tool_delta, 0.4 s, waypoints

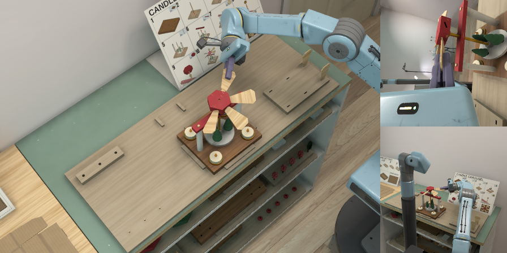R 54 1175 930, -17 14 -98, -46 86 20, 2. Base. Camera 1400, -4 84 54, 100 5 0

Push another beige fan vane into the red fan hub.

R503497509497498499498
